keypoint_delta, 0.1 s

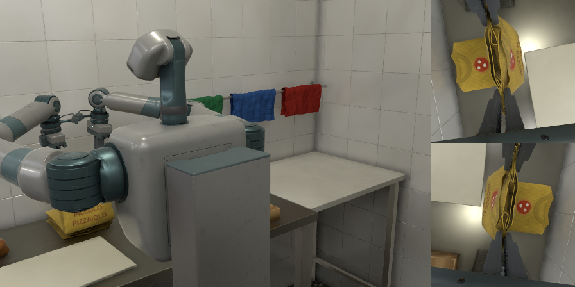R -459 452 1553, -11 99 0, -61 -7 79, 6. L -574 460 1463, 3 99 10, 60 7 -80, 7. Base. Camera 710, -1 24 97, 100 2 0

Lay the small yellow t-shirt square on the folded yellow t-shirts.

R482513526496501501496500501 L481513523497499507502500499 B500500500
